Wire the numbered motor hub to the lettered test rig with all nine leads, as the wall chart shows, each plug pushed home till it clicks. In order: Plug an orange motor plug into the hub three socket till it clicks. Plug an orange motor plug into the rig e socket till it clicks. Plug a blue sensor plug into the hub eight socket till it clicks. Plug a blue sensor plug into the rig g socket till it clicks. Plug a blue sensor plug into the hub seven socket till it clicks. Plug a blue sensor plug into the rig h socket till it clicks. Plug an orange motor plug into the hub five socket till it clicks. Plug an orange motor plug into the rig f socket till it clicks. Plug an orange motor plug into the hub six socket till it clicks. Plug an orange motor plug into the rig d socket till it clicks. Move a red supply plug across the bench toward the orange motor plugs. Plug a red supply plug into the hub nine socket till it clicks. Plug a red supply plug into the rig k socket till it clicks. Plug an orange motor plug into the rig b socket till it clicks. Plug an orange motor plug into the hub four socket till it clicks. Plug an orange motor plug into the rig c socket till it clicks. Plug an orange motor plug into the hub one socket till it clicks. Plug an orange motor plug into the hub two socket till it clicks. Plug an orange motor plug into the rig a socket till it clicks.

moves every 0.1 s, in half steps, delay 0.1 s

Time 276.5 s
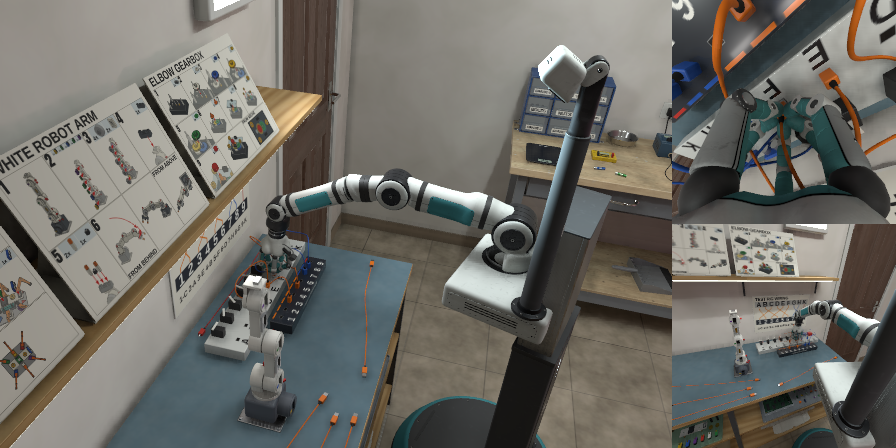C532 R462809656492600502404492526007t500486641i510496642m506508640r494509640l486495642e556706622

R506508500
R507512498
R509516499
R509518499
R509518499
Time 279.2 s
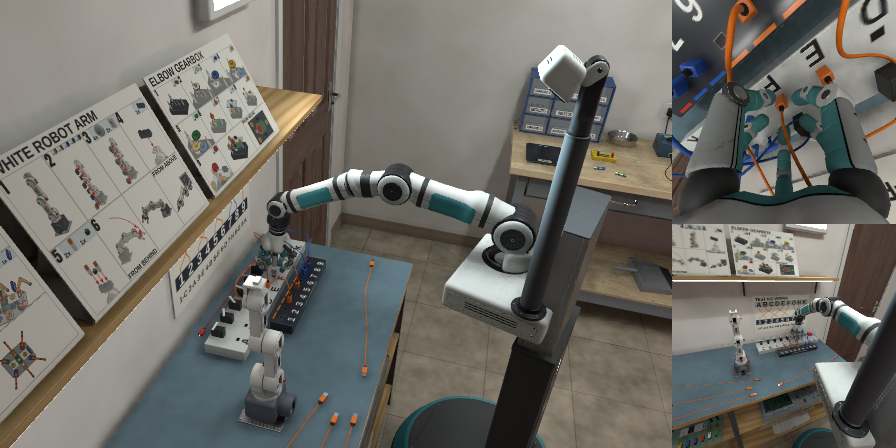C532 R463803656491600503404491526045t500469647i529490647m518525646r483525646l471491646e557696622

R547428488m501501500
R548430486
R548432486
R548432486
R547432488
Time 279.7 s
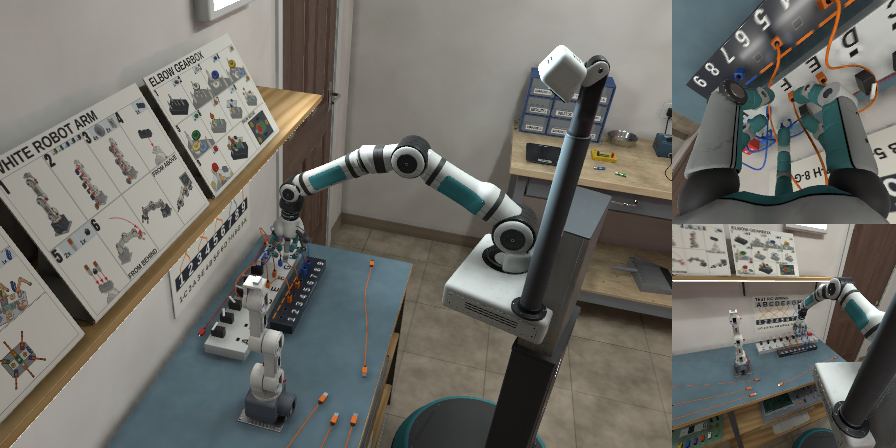C532 R475784652490600503404490526048t500468646i530490647m519526647r481526646l470490646e567672619

R547432488
R547430488
R547432488
R540442496505494498500
R536456507510486495500t500501500i499500500m499499500r501499500
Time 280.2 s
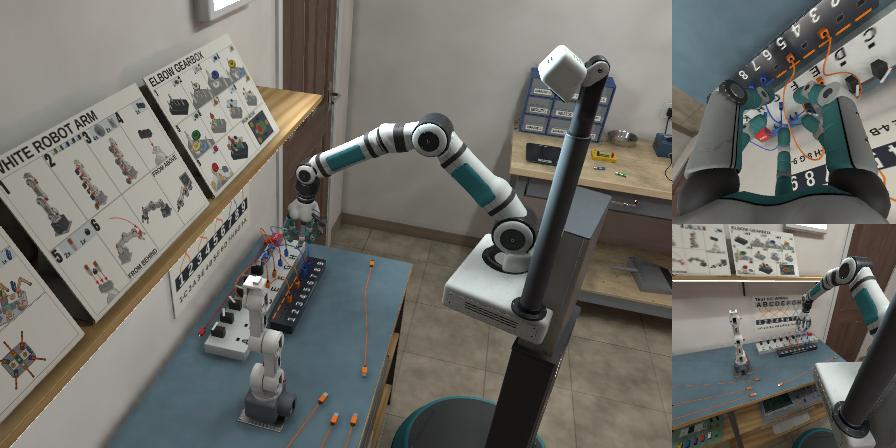C532 R488765649491599504404490524048t500468646i530490647m519526647r481526646l470490646e579655615

R539480515516478493500t500503499i495502498m498496499r502497499l504501499
R548500519518472492500t500501500i499500500m499499500r500499500l501500500
R552510520517470489500
R551512524518470486500r500501501l499500501
R550514526517470483500
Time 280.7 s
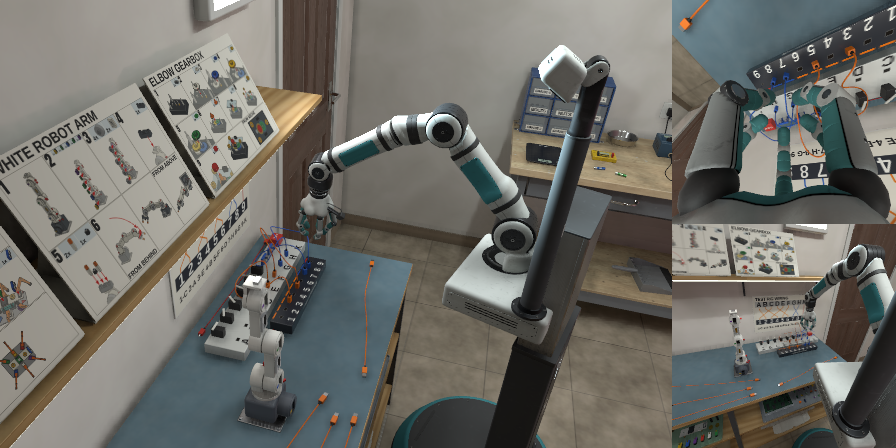C532 R499764654496599516400495501045t500470646i528491647m518524646r482525646l472491646e585650613

R549516528515470482500i501500500
R549520530515470482500
R549522530515470482500
R549524530514472482500
R548528531514472482500
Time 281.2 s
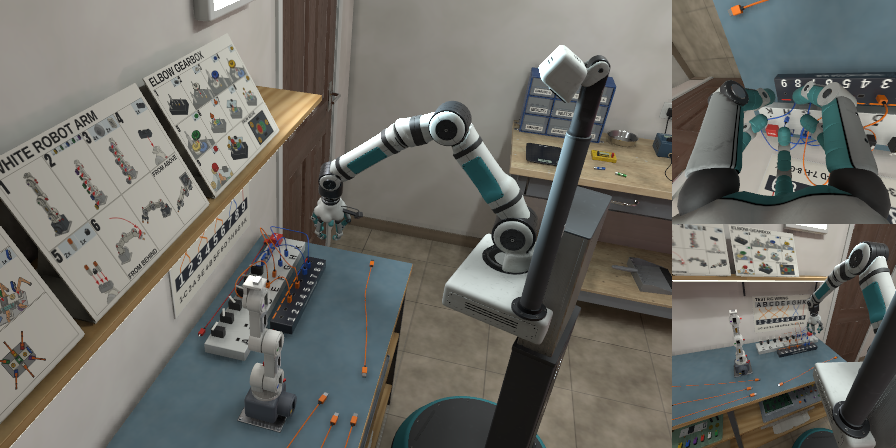C532 R512770662505595531405513473045t500469646i529490647m518525646r482526647l471491647e586649613

R548530531514472482500
R546530531514470482500
R546530531514470482500
R546532531514470482500
R546534531512470481500
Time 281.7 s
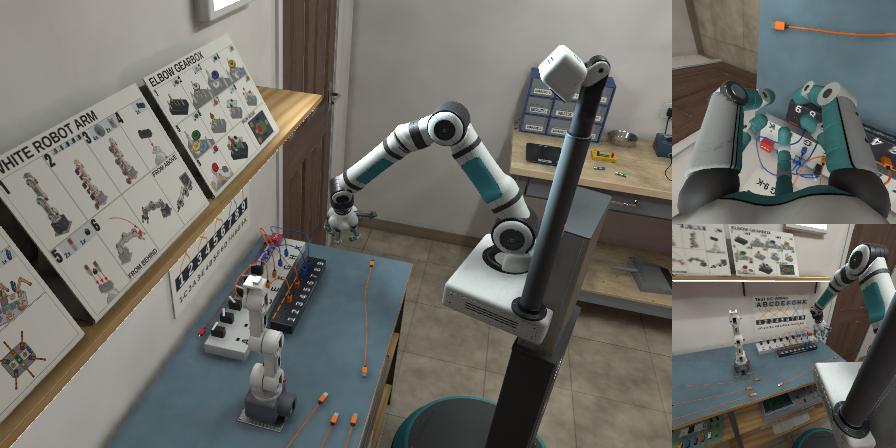C532 R524778671510589544420534451045t500469646i529490647m518525646r482526647l471491647e585651615

R545534533512470481500
R545534533512470481500
R545536533510470480500
R545538533510470480500
R543540532510470480500
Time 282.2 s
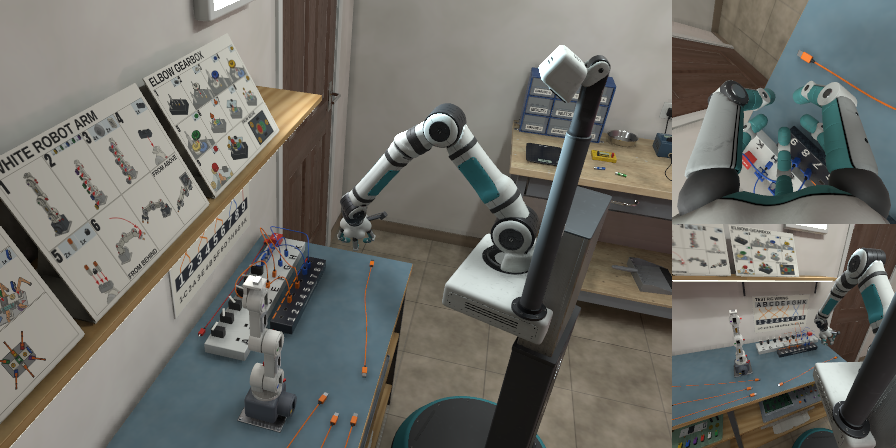C532 R538789681512581557448554434045t500469646i529490647m518525646r482526647l471491647e582655620

R542540529509470482500
R542542529507470481500
R540544529507468481500
R539546528507470481500
R534552522505472482500
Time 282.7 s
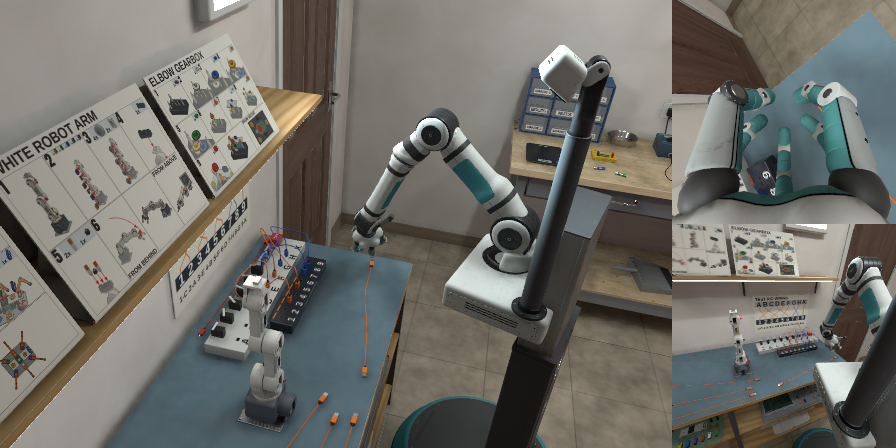C532 R547800689508576565476565428045t500469646i529490647m518525646r482526647l471491647e579662627

R528556517504476484500
R519548512504486491500
R510536506501494496500
R506518502
R502504501
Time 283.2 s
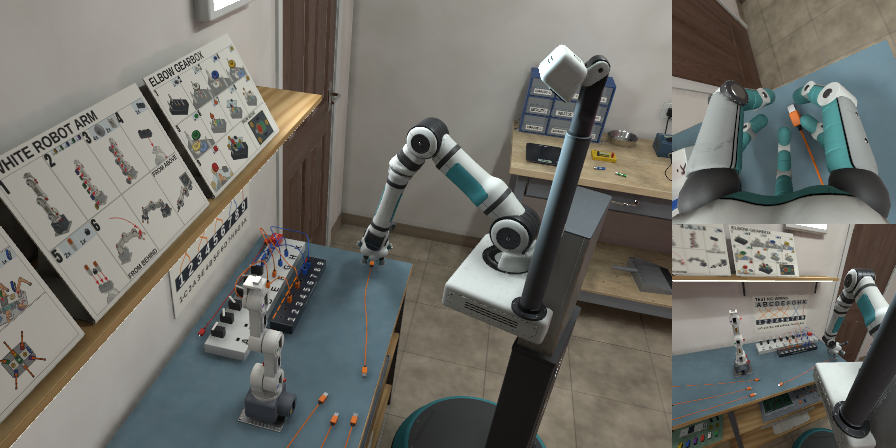C532 R552813692506573568494568427045t500469646i529490647m518525646r482526647l471491647e575670633

hold
hold
R502502501500504500500
R501504503500510500500
R499512504500514500500
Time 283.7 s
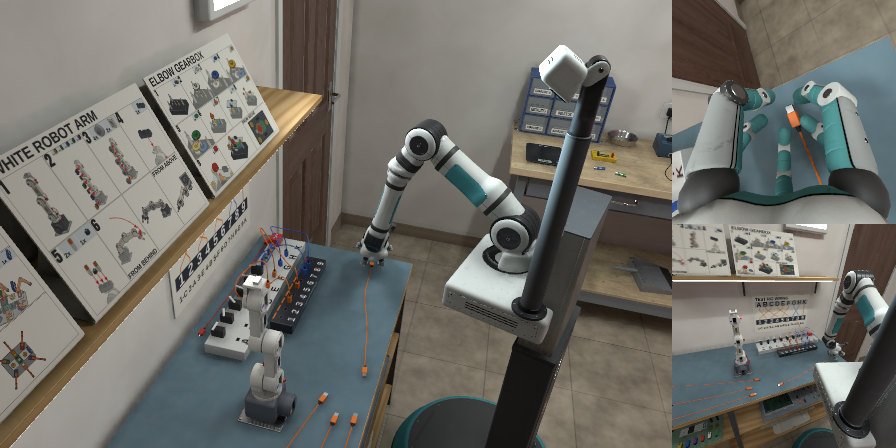C532 R552814693510573567490568427045t500469646i529490647m518525646r482526647l471491647e574671633

R498520506500514500500
R501522503
R502518501t500501500i498501500m499499500r501498500l502501500
R503514499t500505500i495502500m497496500r503495500l506502500
R501508498t500508500i492503500m495493500r505492500l509503500
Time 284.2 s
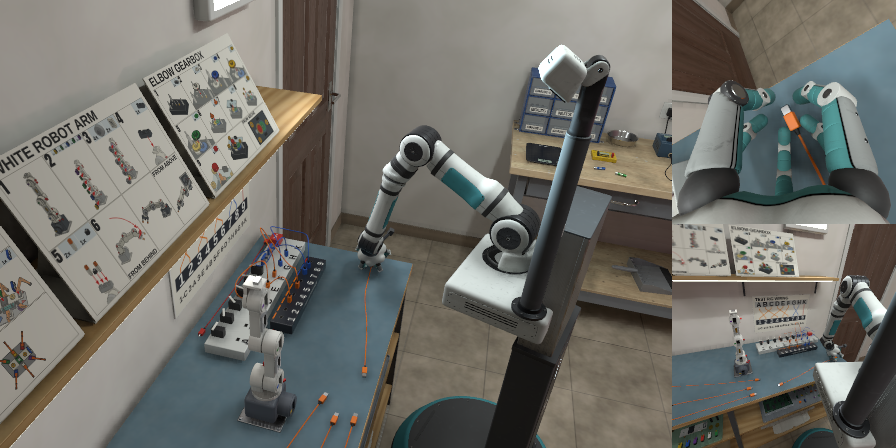C532 R551819693513573567487568428039t500472646i527491647m516522646r484522647l474492647e572676634

R501506496t500510500i490503500m494492500r506492500l511503500
R501504496t500511500i489504500m493491500r507491500l511503499
R501502496t500505500i494502499m500501500r501501499l506502499
R501502496t500505500i494502499r500503499l505502499
R501502496t500501499i497501498m495497498r505497498l503501499
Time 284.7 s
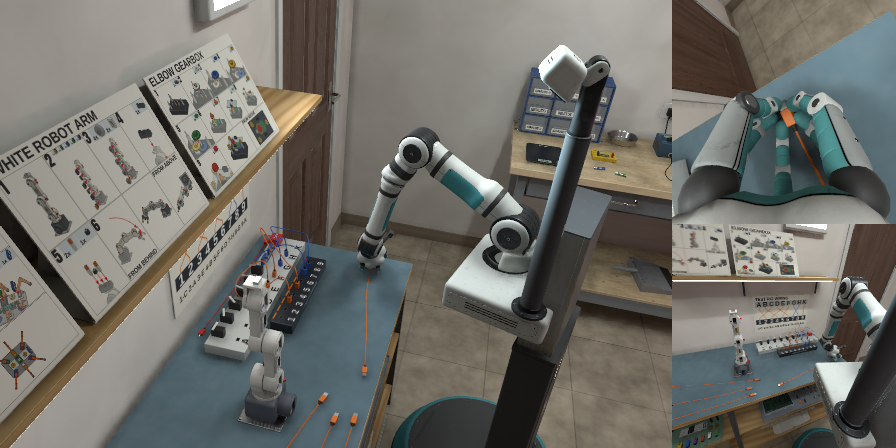C532 R551820692513573567487568428024t500483647i516495646m514516646r486516646l484495646e571677633

R501504496t500504497i493502496m492493496r509492496l507502496
R501504496
R501502498r508494496
R501502498t500501500m493496497
R501502496
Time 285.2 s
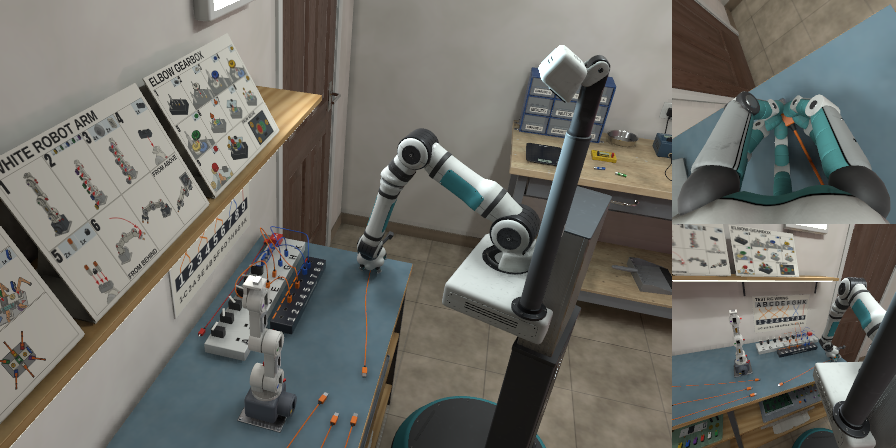C532 R551821691513573567487568428015t500486644i510497643m514511645r487510645l490497643e570678633

Rt500499501i502499501m494500499r506500499l498500501
R503496499
R504486500
R502474501t500502499i498501499m492498497r508497497l502501499
R502462501
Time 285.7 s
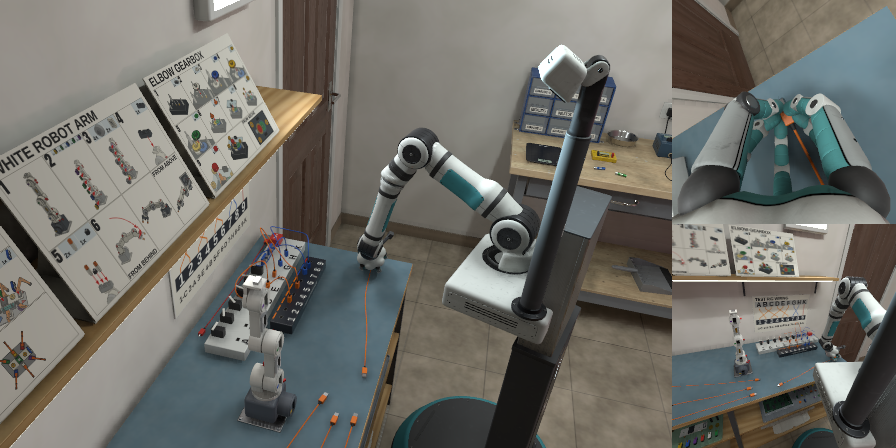C532 R551819691513573567487568428016t500486645i512496644m514511646r487511646l489496644e571676632

R502454501
R504460501l502501499
R502472501t500499501i502500501m494500499r506500498l499500501
R502486501
R502494501
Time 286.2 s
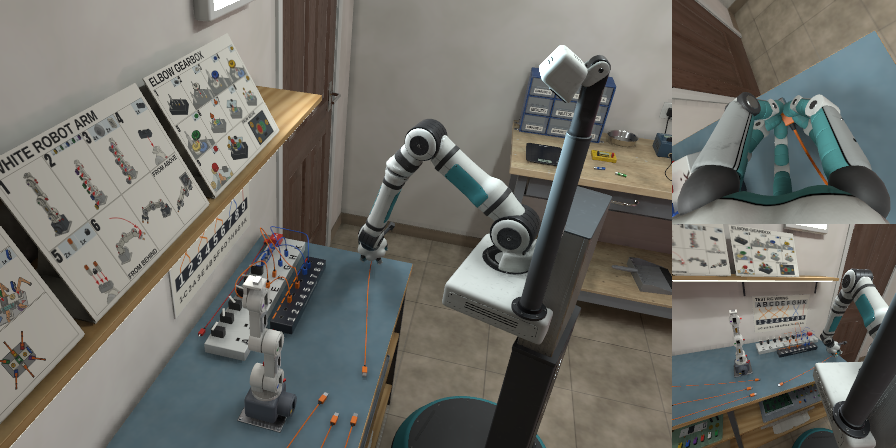C532 R551810691513573567487568428017t500485645i512496644m514512646r487511646l489496644e574669630

Rt500502499i498501499m492497497r508497497l502501499
hold
Ri497501499
Rt500501499
Rt500498500i502499501m494500498r506499498l499500500
R502496501i502499501
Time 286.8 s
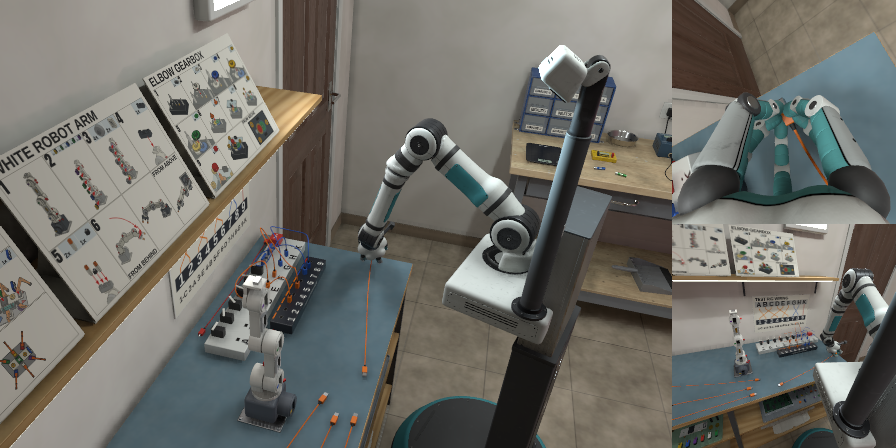C532 R551810691513573567487568428016t500486644i510497644m514511646r487511646l490497644e575669630

R500480500499504502500
R497460497498506506500t500502500i498501499m492497497r508497497l502501499
R487446490493512512500t500502499r508497496
R479440488489520517500
R472442485486524520500t500501499
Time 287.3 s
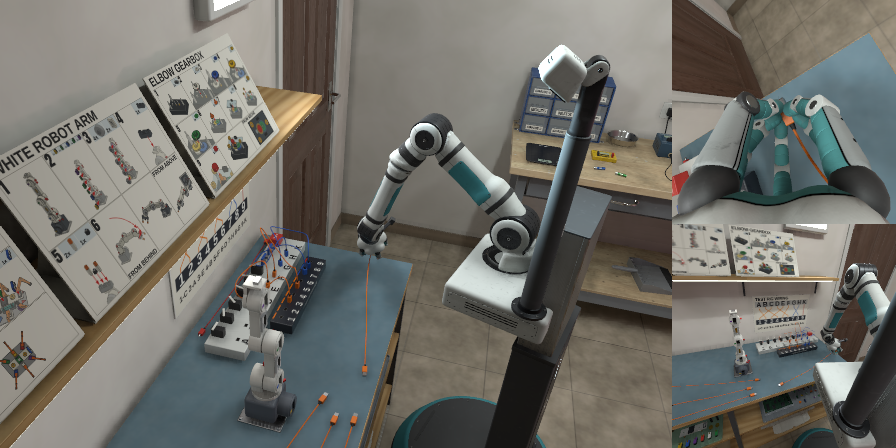C532 R549801689513576563477564427016t500486644i511497644m514511646r487510646l490497644e580660627

R468448483485524522500
R466454483484524524500t500499501i502499501m494500499r505500499l498499501
R466456483482524523500
R465458480482524523500
R465458480482526523500t500502499i498501499m492497496r508496496l502501499
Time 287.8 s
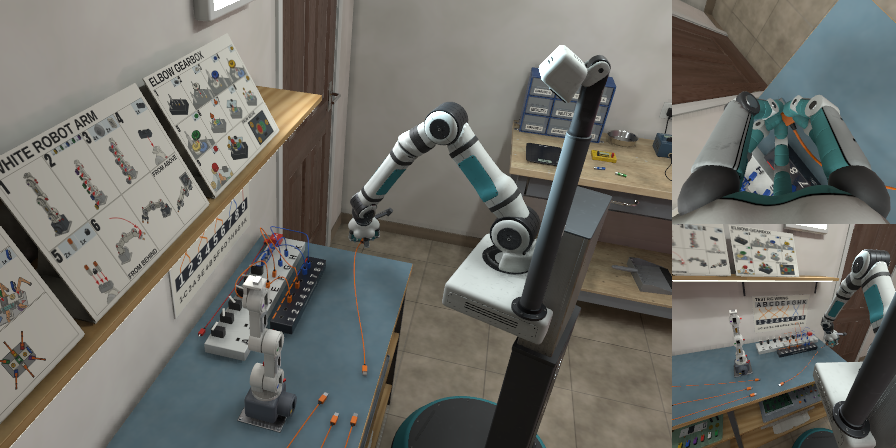C532 R539789684508587549449546428017t500485645i512496644m514512647r487511646l489496644e587652622

R465460480482524523500
R465462480481524522500
R463464479481524522500
R463466479482524523500t500499501i502499501m495500499r506500499l498500501
R463468479482524525500
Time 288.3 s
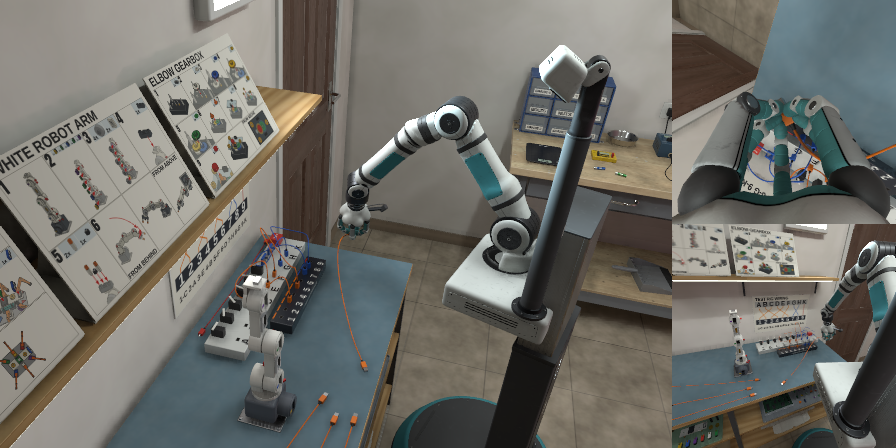C532 R528779678498594533425521437016t500486644i510497644m513511646r487510646l490497644e592647620

R464470477480524524500
R463470479481522522500t500502498i498501498m492497496r508496496l502501498
R463472479481522522500t500502498i497501498
R463478479481522522500t500502499m492497497
R465482480481524522500t500501500
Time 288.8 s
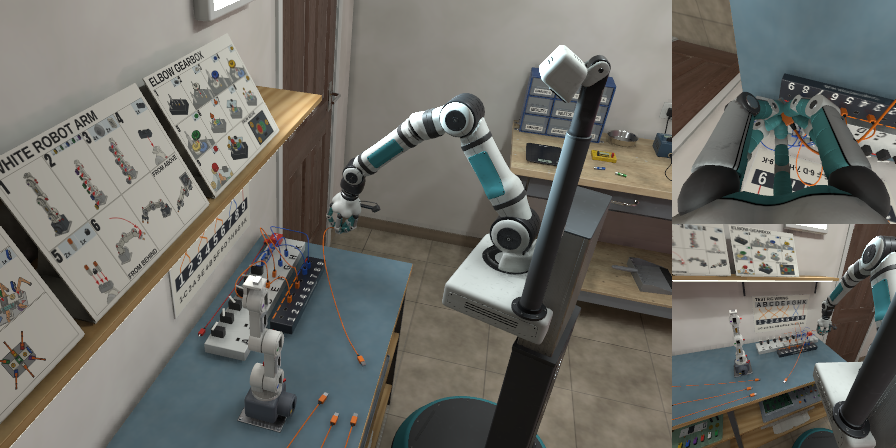C532 R515771670481597517411491456015t500487644i510496643m513511645r487510646l490497643e595645619

R465484480481524522500t500499501i502500501m495501499r506500498l498499501
R465486480480522524500
R465492480480522524500
R465496480481524522500t500501499i498501499m492497497r508496497l502501499
R464502477481526521500t500502499
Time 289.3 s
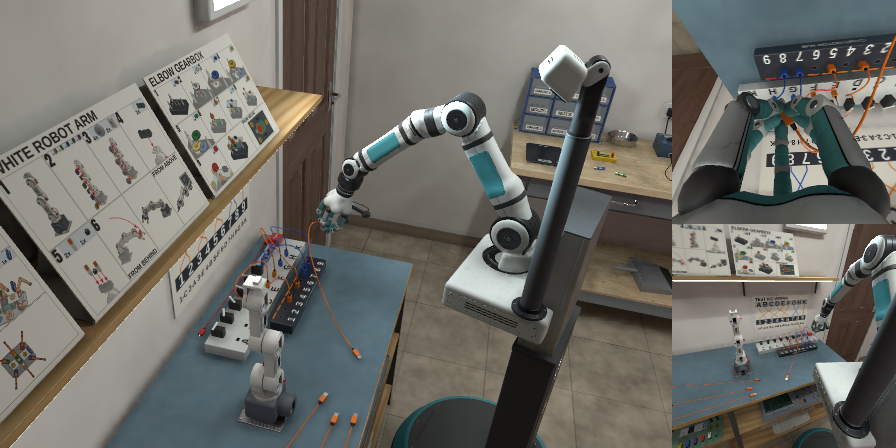C532 R504768665464593506408465481017t500486645i512496644m514511646r487511646l489496644e595645619

R464508475481526521500
R466518472483526521500
R467530470484528519500t500498501i502499501m494500499r505500498l499500501
R468550472483530515500
R469568480483530511500
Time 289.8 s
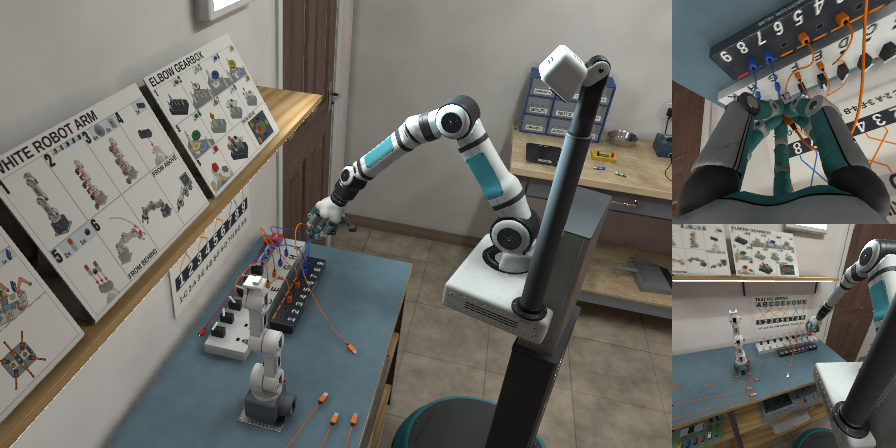C532 R495774658450587503414450509016t500486645i511496644m514511646r487511646l489497644e589650620

R474576494486524509500t500502499i498501499m492497496r508496496l502501499
R481580504486518509500
R491576501487512510500
R502570490493506508500m493498497r508497497
R510558480497504507500
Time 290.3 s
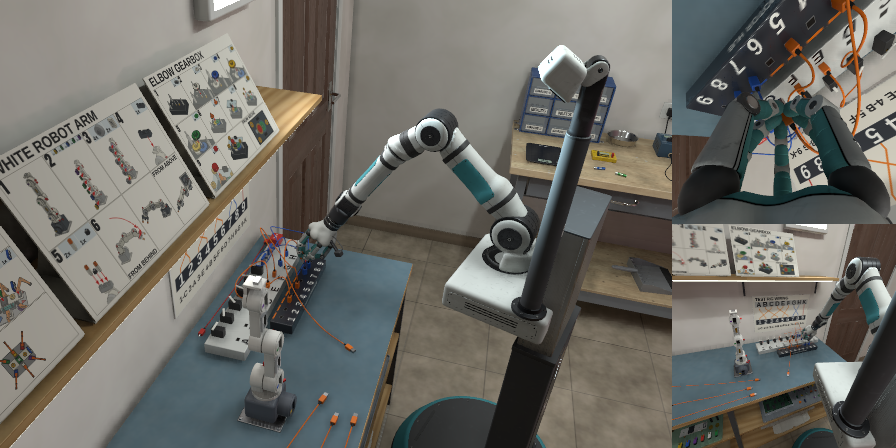C532 R489795656444583502421447531015t500486645i510496643m513510645r487511646l490497644e577663625

R515542478t500499501i501500501m494500499r506499499l499500501
R518526481t500501499i498501499m492497497r508497497l502501499
R513510490t500502499
R506502496r508496496
hold
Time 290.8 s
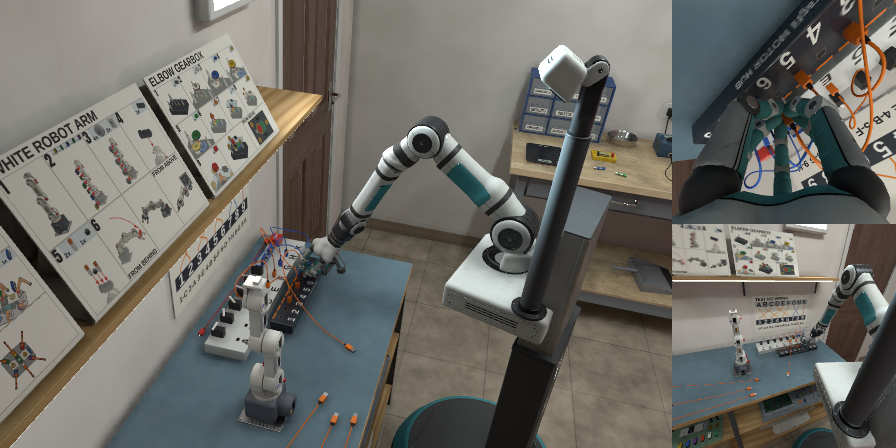C532 R492804651442582502423445532015t500487644i510497643m513511646r487510646l490497644e575665626

hold
Rt500499501i502499501m494500499r506499498l498499501
hold
hold
Rt500502499i499501499m493497497r508497497l502501499
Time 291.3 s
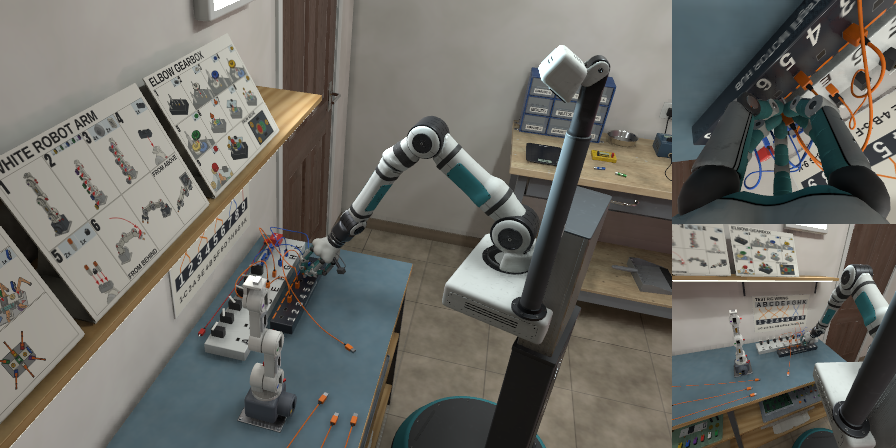C532 R491804651442582502423445532017t500486645i511496644m514511646r487510646l489496644e575665625

Ri497501499m492497496
R502500501
R501506498l502501499
R499512497t500499500i502499501m494500499r506499498l499500501
R499514497
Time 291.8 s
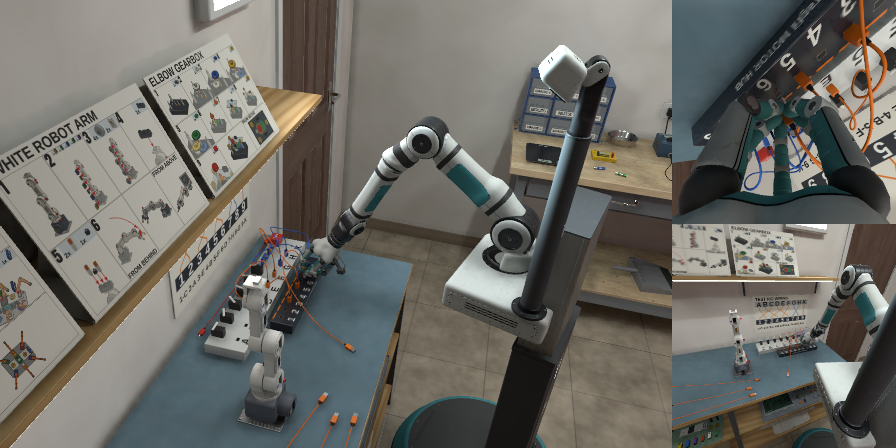C532 R491805651442582502423445532015t500486645i510497644m513511646r487510646l490497644e574667626

R498510499
R497506503t500502499i498501499m492497497r508497497l501501499
R496504505m492496496r508497496l503501498
R498502506
R499502504t500502499i498501499r508496496
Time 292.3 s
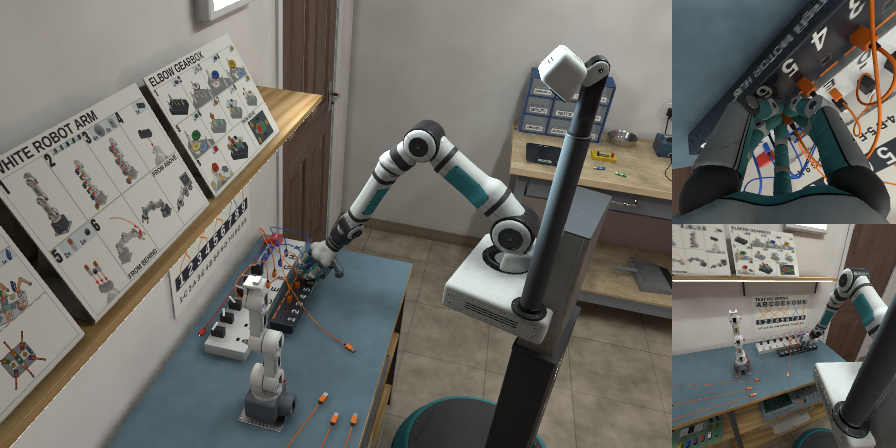C532 R490808651442582502423445532015t500486645i510497644m514511646r487510646l490497644e572669626

R497502503
R496502505r508497497
R496502505
R499504504
R499504502
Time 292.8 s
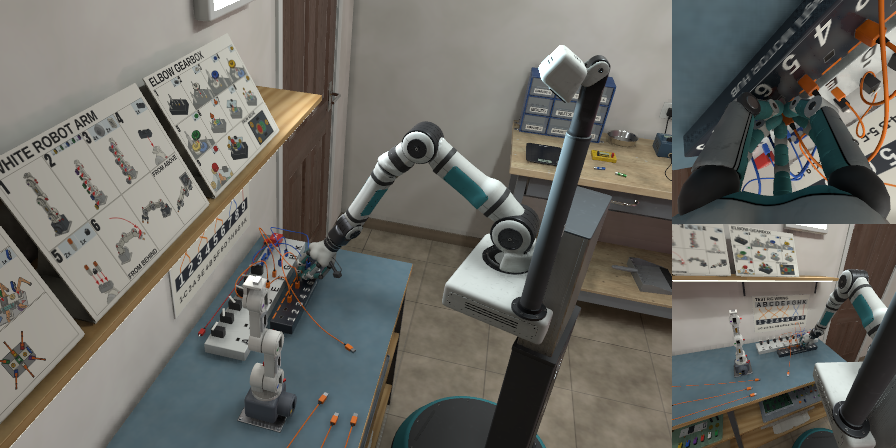C532 R488809652442582502423445532015t500487644i510497644m514510646r487510646l491497644e572671627

R502504501
R504504501498500499500
R504504500
R504506500
R505506498
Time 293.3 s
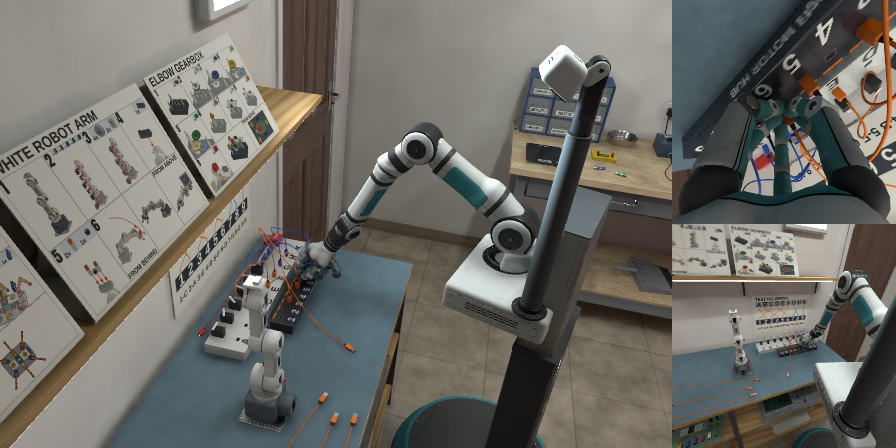C532 R488809652442582502423445532015t500487644i510497644m514511646r487510646l491497643e571671627

R506504496496498494500
R504502495494498487500
R504500495495498485500
R504500495495496485500
R505500498495496485500
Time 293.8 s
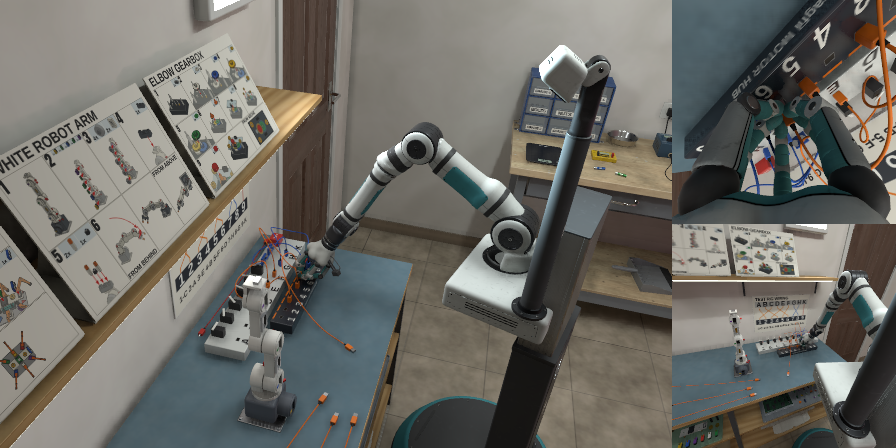C532 R489809652450587498418453532015t500487644i510497644m514511646r487510646l491497643e571671627

R505500498495498485500
R503498497497498486500
R503498497496496483500
R503498497493496478500
R503500499491492473500
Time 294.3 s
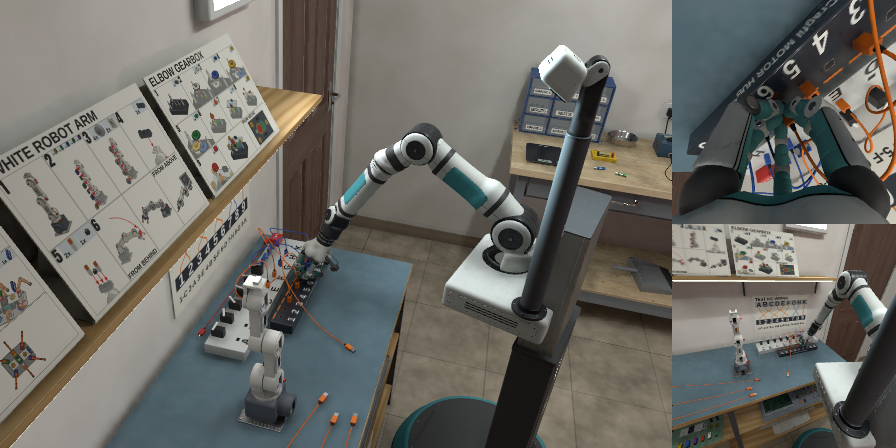C532 R489809651464593493411468532015t500487644i510497644m514511646r487510646l491497643e570672626

R502500501492486471500
R504502501494484472500
R503502499494488476500
R503502497496498483500
R504502495498512493500
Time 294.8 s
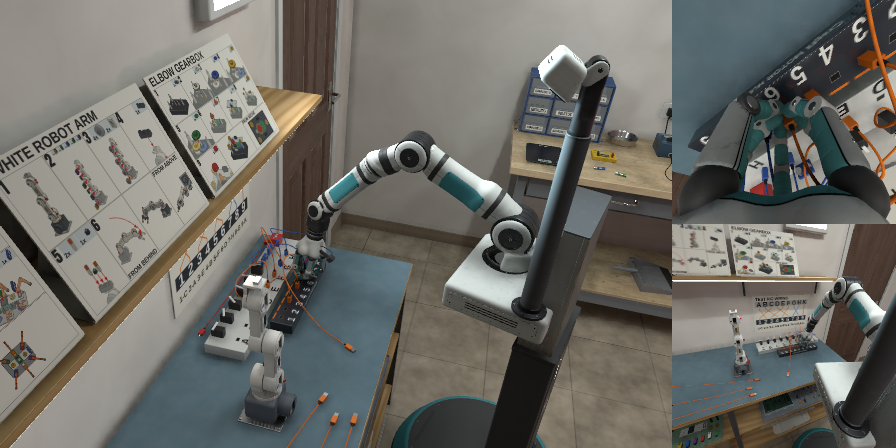C532 R490809651486598486403489524015t500487644i510497644m514511646r487510646l491497643e566679627

R504500495499518497500
R504500495498518499500
R503502497500508500500
R502500501500494500500
R502500501500488500500
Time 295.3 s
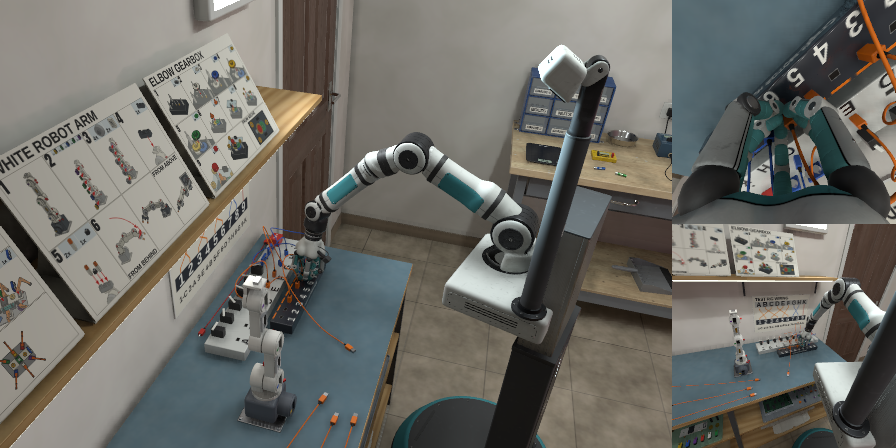C532 R490810651487598487406492533015t500487644i510497644m513510646r487511646l491497643e566679627

hold
hold
R502500501497498501500
hold
Rm493497497r507496497
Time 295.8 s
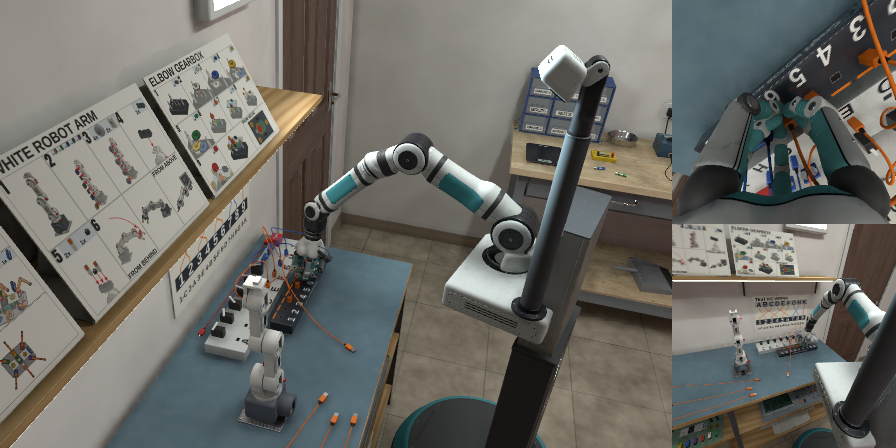C532 R490810651487598486405491529015t500487644i510497644m513510646r487510646l491497643e566679627

R503500499500500500500t500499501i502499501m495499499r505498498l498499501
Rt500496501i506498502m498502500r502502499l493498502
R505498498t500493502i509497503m500505501r500505501l490497503
R507500498t500495501m499504500r501505500l492498502
R507500498t500494501i508498501m500507500r500507500l492498501
